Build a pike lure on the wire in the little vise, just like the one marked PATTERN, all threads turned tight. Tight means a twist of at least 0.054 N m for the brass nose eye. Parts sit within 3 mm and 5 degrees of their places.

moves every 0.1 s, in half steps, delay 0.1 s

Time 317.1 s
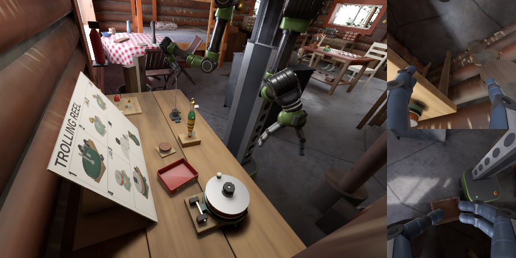C536 R476619602550587505544480412024t500479629i512520631m488520631e533585551 L590604371492596474597501474126t500575645i512426647m488426647e607585463

R500552500e500554500 L503552500e499554499
R503552500e500554500 L503552500e499554499
R503552500e500554500 L503552500e499554499
R503554500e501554499 L501554501e500554500
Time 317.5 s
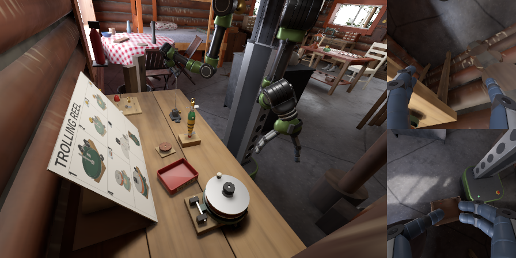C536 R476628602550587505544480412024t500479629i512520631m488520631e533594551 L590613371492596474597501474126t500575645i512426647m488426647e607594463

R501554501e500554500 L501554501e500554500
R501552501e500554500 L501554501e499554499
R501550501e500554500 L503552500e500554497
R503554500e500554500 L501554499e499554499
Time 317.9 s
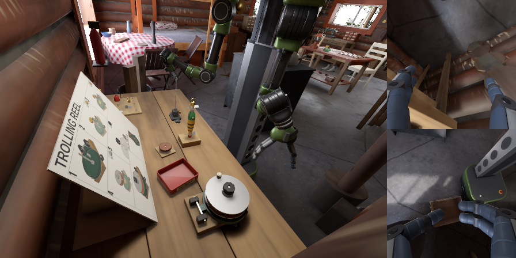C536 R476636602550587505544480412024t500479629i512520631m488520631e533601551 L590621371492596474597501474126t500575645i512426647m488426647e607601463

R503554500e500554500 L501554499e499554499
R503554500e500554500 L501554501e499554499
R500554500e500554500 L501554501e500554500
R500552500e500554500 L501552501e500554500
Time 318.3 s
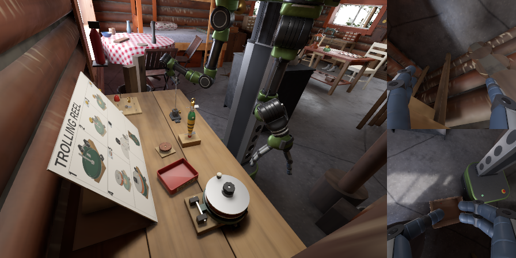C536 R476646602550587505544480412024t500479629i512520631m488520631e533612551 L590631371492596474597501474126t500575645i512426647m488426647e607612463

R500554500e500554500 L501554501e500554500
R501550501e500554500 L501552501e499554499
R503552500e500554500 L503554500e499554499
R503552500e500554500 L503554500e499554499
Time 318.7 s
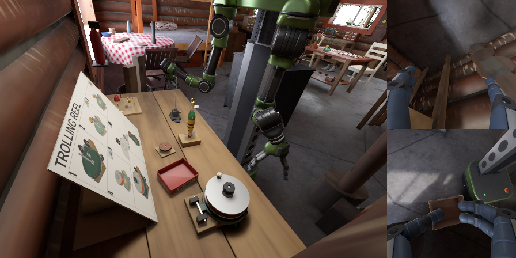C536 R476655602550587505544480412024t500479629i512520631m488520631e533621551 L590640371492596474597501474126t500575645i512426647m488426647e607621463

R503554500e500554500 L501554499e499554499
R501552501e500554500 L500552500e499554499
R501554501e500554500 L501554501e499554499
R500554500e500554500 L501554501e500554500
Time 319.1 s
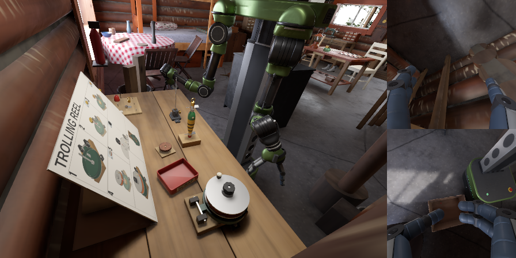C536 R476664602550587505544480412024t500479629i512520631m488520631e533630551 L590649371492596474597501474126t500575645i512426647m488426647e607630463

R500554500e500554500 L501554501e500554500
R500554500e500554500 L503554500e499554499
R501552501e500554500 L503552500e499554499
R503552500e500554500 L503552500e499554499
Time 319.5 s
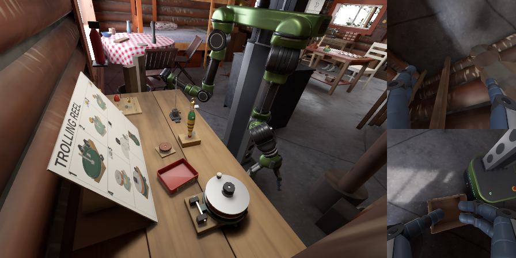C536 R476673602550587505544480412024t500479629i512520631m488520631e533639551 L590658371492596474597501474126t500575645i512426647m488426647e607639463

R503550500e500554500 L500552500e500554497
R503548500e500554500 L500548500e499554496
R500542500e499554501 L500542500e497554494
R500534500e499546501 L501534501e497546494
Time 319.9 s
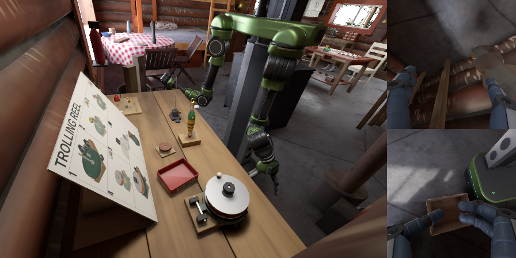C536 R476681602550587505544480412024t500479629i512520631m488520631e533648551 L590667371492596474597501474126t500575645i512426647m488426647e607648462

R500526500e499534501 L501526501e499534496
R501518501e500520500 L503518500e499520499
hold
L503506500
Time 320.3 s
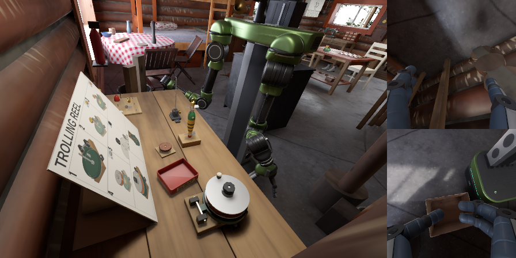C536 R476685602550587505544480412024t500479629i512520631m488520631e533653551 L590670371492596474597501474126t500575645i512426647m488426647e606653462

hold
hold
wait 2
R501504499 L500504500
R501510499e500512500 L500512500e499512499
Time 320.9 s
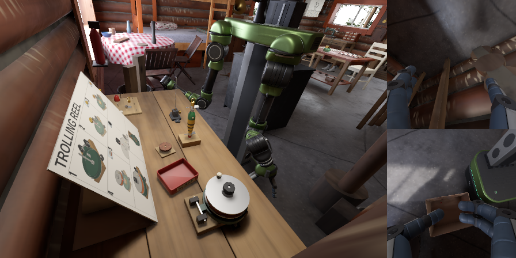C536 R476685602550587505544480412024t500479629i512520631m488520631e533653551 L590670371492596474597501474126t500575645i512426647m488426647e607653462

R500522500e500524500 L500522500e499524499
R501532501e500536500 L501532501e500536497
R501540501e500544500 L501540501e499544499
R501550501e500550500 L501552501e500550500
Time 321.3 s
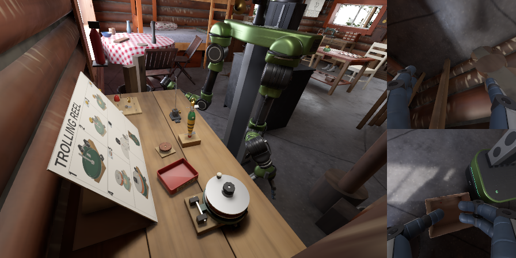C536 R476688602550587505544480412024t500479629i512520631m488520631e533656551 L590673371492596474597501474126t500575645i512426647m488426647e607656462

R501560501e501554499 L503562500e501554501
R500566500e503556500 L501566499e501554504
R501562499e501554499 L501562499e501554501
R501558499e501554499 L501558501e501554501
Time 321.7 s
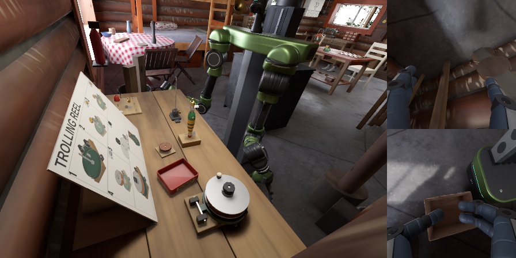C536 R476699602550587505544480412024t500479629i512520631m488520631e533667551 L590685371492596474597501474126t500575645i512426647m488426647e607667463

R503554500e501554499 L501556501e500554500
R501554501e500554500 L501556501e500554500
R501552501e500554500 L500552500e499554499
R500554500e500554500 L500552500e499554499
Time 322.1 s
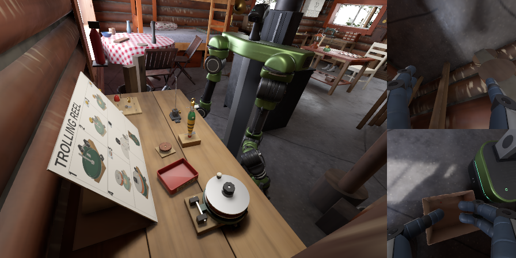C536 R476709602550587505544480412024t500479629i512520631m488520631e533676551 L590694371492596474597501474126t500575645i512426647m488426647e607676463

R500552500e500554500 L500550500e500554497
R500554500e500554500 L501554501e500554500
R500552500e500554500 L501552501e499554499
R503554500e500554500 L501556501e500554500
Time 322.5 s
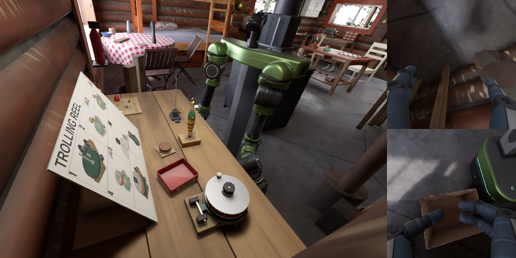C536 R476718602550587505544480412024t500479629i512520631m488520631e533685551 L590703371492596474597501474126t500575645i512426647m488426647e607685463

R503552500e500554500 L501554499e499554499
R503552500e500554500 L501552499e499554499
R500552500e500554500 L501554499e499554499
R500552500e500554500 L501552501e499554499
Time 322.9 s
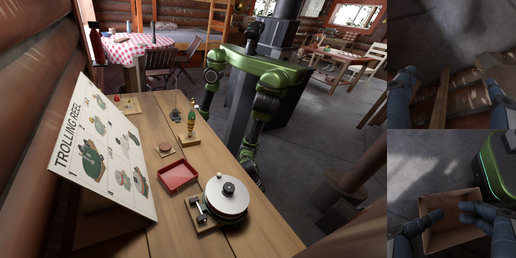C536 R476726602550587505544480412024t500479629i512520631m488520631e533692551 L590711371492596474597501474126t500575645i512426647m488426647e607692463

R500554500e500554500 L501554501e500554500
R500554500e500554500 L501554501e500554500
R500554500e500554500 L500554500e500554500
R500554500e500554500 L500554500e500554500
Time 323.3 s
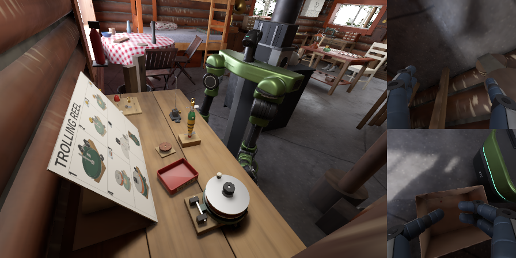C536 R476736602550587505544480412024t500479629i512520631m488520631e533703551 L590721371492596474597501474126t500575645i512426647m488426647e607703463

R501552501e500554500 L500552500e499554499
R501552501e500554500 L501554501e500554500
R501552501e500554500 L501554501e499554499
R500554500e500554500 L501554501e500554500
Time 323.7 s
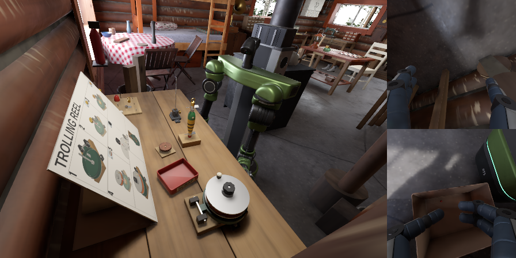C536 R476745602550587505544480412024t500479629i512520631m488520631e533712551 L590730371492596474597501474126t500575645i512426647m488426647e607712463

R500552500e500554500 L501552499e499554499
R500552500e500554500 L501552499e500554497
R501548499e500554500 L500550500e499554496
R501544499e500554500 L500544500e497554494
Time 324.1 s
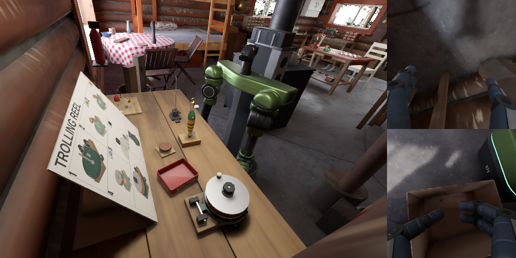C536 R476753602550587505544480412024t500479629i512520631m488520631e533719551 L590738371492596474597501474126t500575645i512426647m488426647e607719463

R500534500e499548501 L500534500e497548494
R501524501e499534501 L501524501e499534496
R501514501e499518501 L501516501e499520499
hold
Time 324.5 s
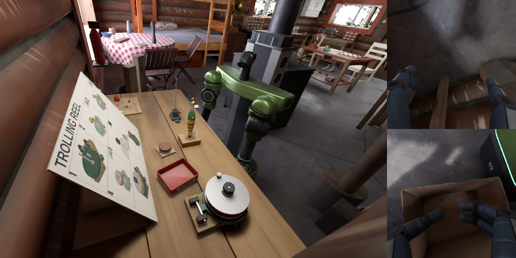C536 R476759602550587505544480412024t500479629i512520631m488520631e533727551 L590744371492596474597501474126t500575645i512426647m488426647e606727462

hold
hold
R500500500
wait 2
R501510501500498500500i500499499m500499499
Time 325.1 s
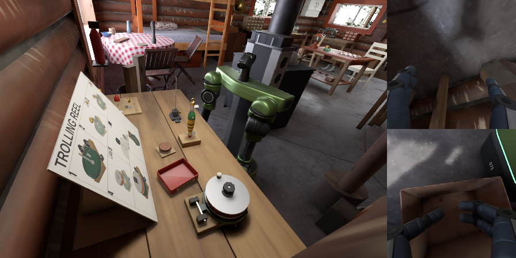C536 R476760602550587505544480412024t500479629i512520631m488520631e533728551 L590745371492596474597501474126t500575645i512426647m488426647e607728462

R503522503500496497500t500502499i500497499m500498499
R507546507501494496500t500502500i500499500m500498500
R510568510501492493500i500499500m500499500
R513590513501490490500t500502500i500498500m500498500
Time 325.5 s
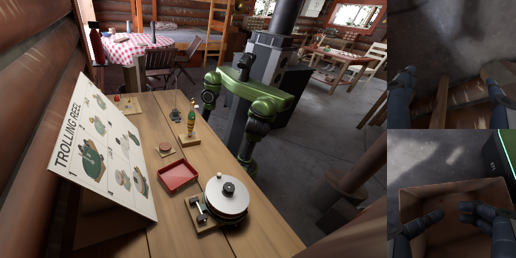C536 R476765603551586506545479413021t500481629i512518630m488518630e534728550 L590745371492596474597501474126t500575645i512426647m488426647e607728462

R515602516503488489500t500500501i500500501m500500501
R515608516503486489500i500500501
R515608516503486489500i500501500m500501500
R514604514503486489500
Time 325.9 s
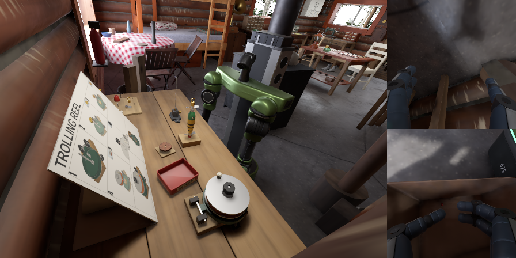C536 R479781605557582511550477416020t500481630i512518631m488518631e535728550 L590745371492596474597501474126t500575645i512426647m488426647e607728462

R514596514503486492500
R514588511503488492500
R513580510501490493500
R511574509501490493500
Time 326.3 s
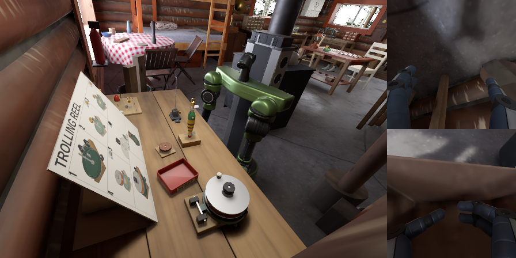C536 R481797608561578516554474420020t500481630i512518631m488518630e533728551 L590745371492596474597501474126t500575645i512426647m488426647e607728462

R510570507503490494500
R510568507503490494500
R510564507503492494500
R507554507501492496500
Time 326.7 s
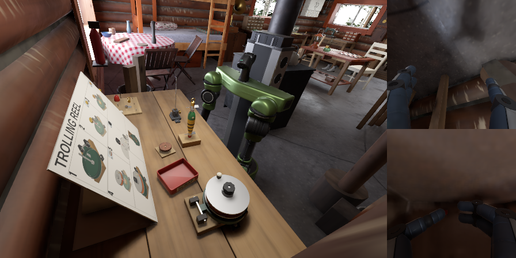C536 R483809609563575521557473422020t500481630i512518631m488518630e529727553 L590745371492596474597501474126t500575645i512426647m488426647e607728462

R507540504500494497500
R506524503
R501510501
hold
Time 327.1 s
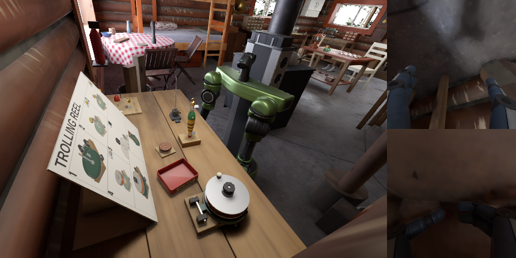C536 R484816610564573523559472424020t500481630i512518631m488518630e527727554 L590745371492596474597501474126t500575645i512426647m488426647e607728462

hold
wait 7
R500502500
R501506501501498499500
R503508503
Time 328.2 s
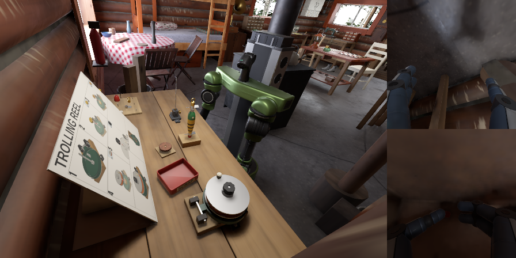C536 R484816610564573523559472424020t500481630i512518631m488518630e526727554 L590746371492596474597501474126t500575645i512426647m488426647e607728462

R504510504500496497500
R504510504
R504512504501496499500
R506512503
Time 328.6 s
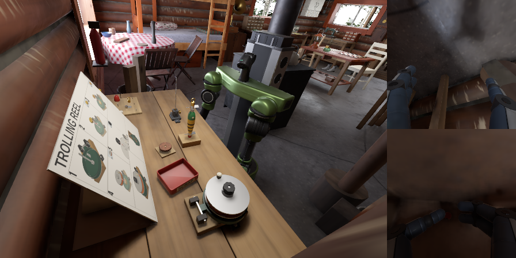C536 R485818611565572524560472425020t500481630i512518631m488518630e526727554 L590746371492596474597501474126t500575645i512426647m488426647e607728462

R504512501
R501512501500498500500
R501512501
R500512503
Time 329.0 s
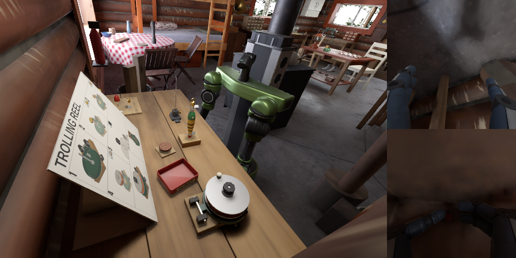C536 R485820611565572525561472426020t500481630i512518631m488518630e525727555 L590746371492596474597501474126t500575645i512426647m488426647e607728462

R500514500
R500514500
R501514499
R500512500
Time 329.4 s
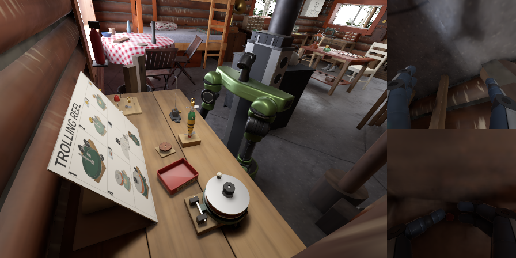C536 R485823611565572526561472426020t500481630i512518631m488518630e523726555 L590746371492596474597501474126t500575645i512426647m488426647e607728462

R500512500
R500512500
R500510500
R500510500
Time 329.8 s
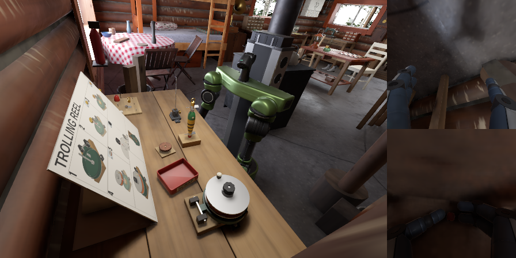C536 R485825611565572526561472426020t500481630i512518631m488518630e521726556 L590746371492596474597501474126t500575645i512426647m488426647e607728462

R500508500
R500508500
R501498499t500499500
hold
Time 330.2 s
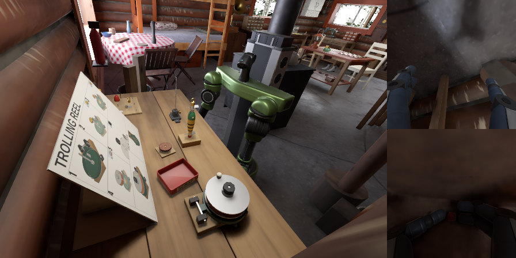C536 R485826612564572526561472426019t500482629i512518631m488518630e520725557 L590746371492596474597501474126t500575645i512426647m488426647e607728462

Rt500498501
R500498500
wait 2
R500500500503500500500t500505500i500495500m500495500
R501500499504500501500
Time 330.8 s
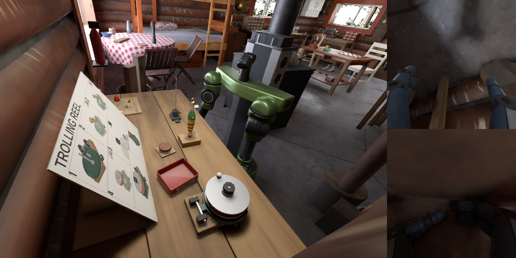C536 R485826611564572526561472426021t500481629i512518631m488518630e521725556 L590746371492596474597501474126t500575645i512426647m488426647e607728462

R501502499508500503500t500505500i500495500
R501502499508500503500t500505500i500495500m500495500
R500502500506500503500t500505500i500495500m500495500
Rt500501500i500495500m500498500
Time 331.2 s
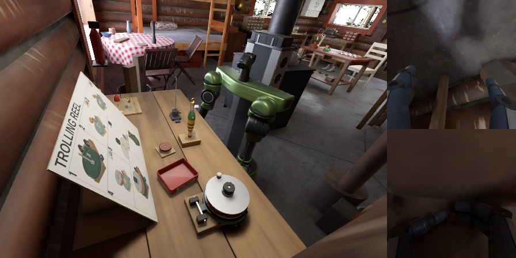C536 R485826611564572528561475425010t500486630i512513631m488513630e521726556 L590746371492596474597501474126t500575645i512426647m488426647e607728462

Rt500499500i500495500m500500499
Ri500495500
Rt500502499i500500499m500499500
R500502500t500504498i500500499m500497499
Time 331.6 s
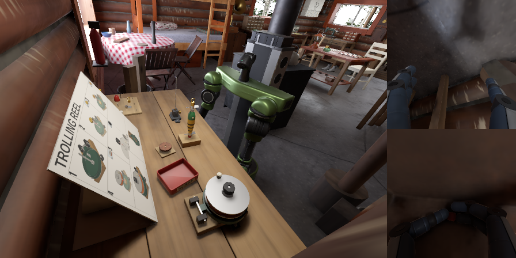C536 R485826611563572529562476425007t500487630i512507631m488514630e521726556 L590746371492596474597501474126t500575645i512426647m488426647e607728462

Rt500505498i500500499
Rm500496499
R501496499t500502499
R501488499
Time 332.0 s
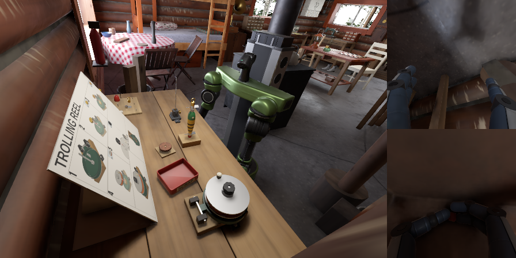C536 R485826611563572529562476425004t500490629i512507630m488514630e521726556 L590746371492596474597501474126t500575645i512426647m488426647e607728462

R500480497m500495498
R497474500t500501500m500496498
R497474500i500501500
R499478499t500501500
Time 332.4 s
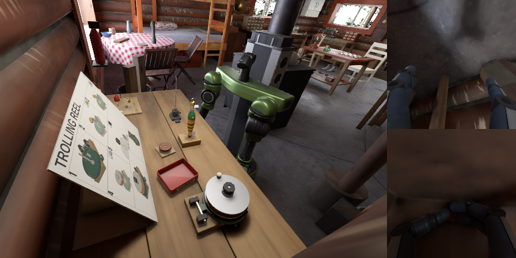C536 R485824611563572529562476425004t500489629i512507630m488513631e523726555 L590746371492596474597501474126t500575645i512426647m488426647e607728462

hold
hold
Rt500501499i500499500m500499500
Rt500501499m500500501
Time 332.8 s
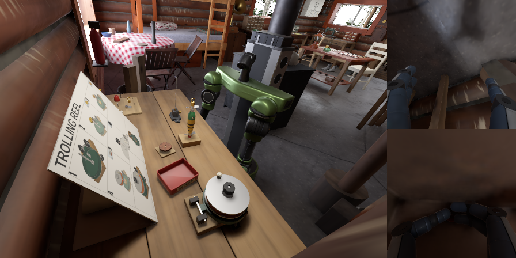C536 R485821611563572529562476425002t500490629i512507630m488510629e525727554 L590746371492596474597501474126t500575645i512426647m488426647e607728462

Rt500504501i500497501m500497502
Ri500497501
Rt500504501m500496501
Rt500492500i500509500m500505500
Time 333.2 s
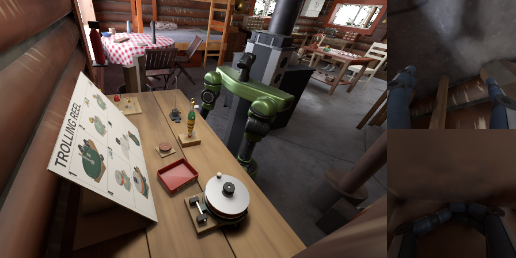C536 R485821611563572529561476425000t500493630i512505631m488508631e525727554 L590746371492596474597501474126t500575645i512426647m488426647e607728462

R500498500499498501500t500487500i500511500m500511500
R500498500494496503500i500513500
R501498499491492506500m500507500
R501498499489490506500
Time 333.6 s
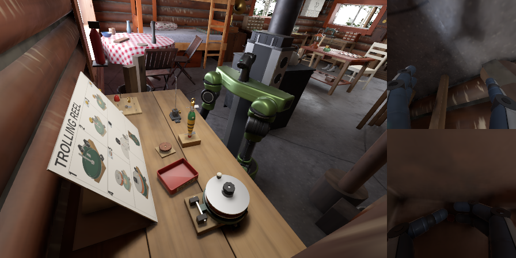C536 R485821611563572529562476426015t500483630i512514631m488516631e526727554 L590746371492596474597501474126t500575645i512426647m488426647e607728462

R501500499490490507500
R500498500491492506500
hold
hold
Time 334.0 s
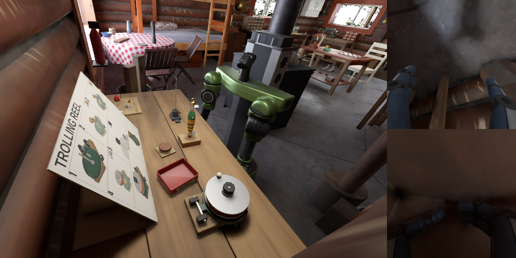C536 R485821611559576528567474430021t500481630i512518631m488518631e530728552 L590746371492596474597501474126t500575645i512426647m488426647e607728462

hold
R500500500
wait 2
R500500500501502499500t500502500i500498500m500498500
R500502500504504499500t500502499i500498499m500498499
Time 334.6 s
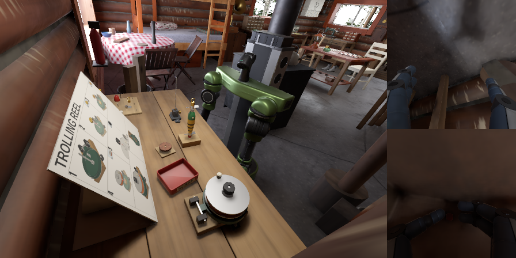C536 R485821611558577528568474431021t500481630i512519631m488518631e531728552 L590746371492596474597501474126t500575645i512426647m488426647e607728462

R500506500506508497500t500501500i500499500m500499500
R500508500507510499500i500499500m500499500
R501512499507510499500
R501516499504508499500
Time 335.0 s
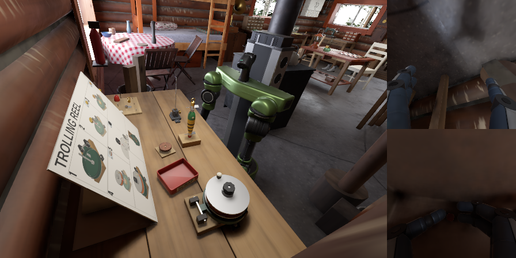C536 R485822611560575527564475427018t500482630i512517631m488517631e528727553 L590746371492596474597501474126t500575645i512426647m488426647e607728462

R499516499
R500516500
R500514500
R500510500
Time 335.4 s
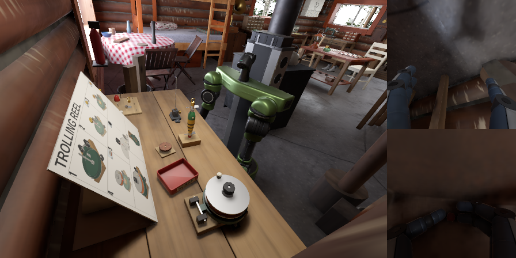C536 R485825610562574527562476425018t500482630i512517631m488516631e524726555 L590746371492596474597501474126t500575645i512426647m488426647e607728462

R500506500
hold
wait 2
Rt500505500i500495500m500495500
R500500500
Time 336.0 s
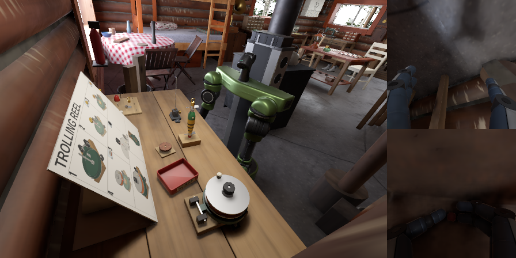C536 R485826610561574527562476425016t500483630i512516631m488516631e523726555 L590746371492596474597501474126t500575645i512426647m488426647e607728462

Rt500505500i500495500m500495500
Rt500505500i500495500m500495500
R500500500t500500499i500495500m500499500
Ri500495500
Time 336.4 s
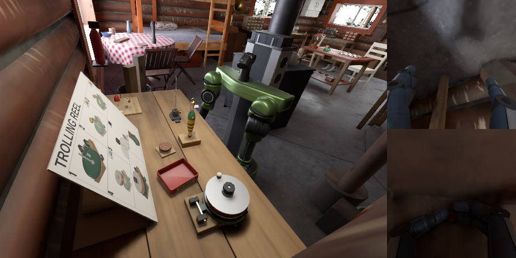C536 R485826610561574527562476425008t500487630i512511631m488513631e523726555 L590746371492596474597501474126t500575645i512426647m488426647e607728462

Rt500499499i500495500m500500499
Rt500502499i500500499m500498499
Rt500504499i500500499m500497499
hold
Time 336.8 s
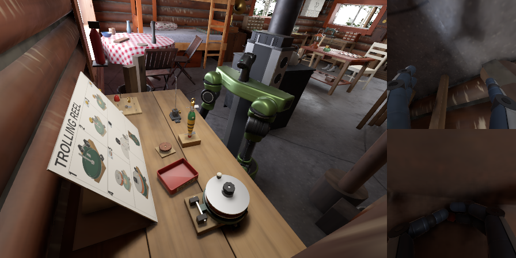C536 R485826610561574527562476425006t500487629i512507630m488513631e523726555 L590746371492596474597501474126t500575645i512426647m488426647e607728462

hold
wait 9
R500500500497500500500
R500502500494500497500
R499502501490500496500
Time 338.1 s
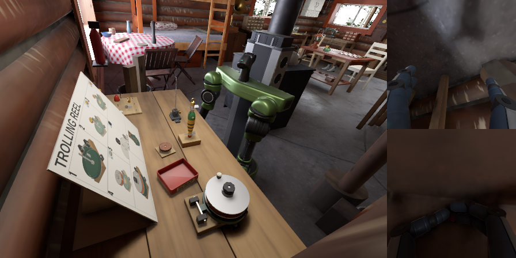C536 R485826610562574526562474426005t500488629i512507630m488513631e523726555 L590746371492596474597501474126t500575645i512426647m488426647e607728462

R499502501487500496500
hold
R500502500m500496498
R500502500499500499500
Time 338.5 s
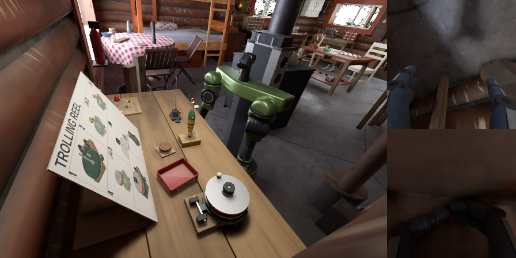C536 R485826611563574522561469427005t500488629i512507630m488513631e522726556 L590746371492596474597501474126t500575645i512426647m488426647e607728462

hold
R500500500
hold
R500498500
R500496500
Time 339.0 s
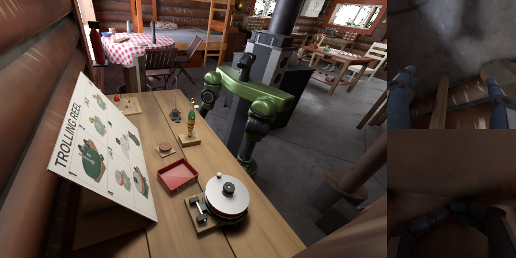C536 R485826611564574522561469427005t500488629i512507630m488513631e521726557 L590746371492596474597501474126t500575645i512426647m488426647e607728462

R500492500
R500490500t500501500m500497499
hold
R500494500
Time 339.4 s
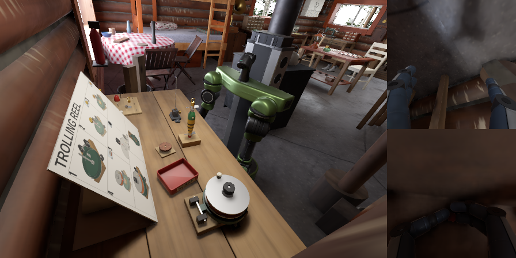C536 R485825610564574522561469427005t500488629i512507630m488513631e522726556 L590746371492596474597501474126t500575645i512426647m488426647e607728462

hold
hold
hold
R500494500
R497488500
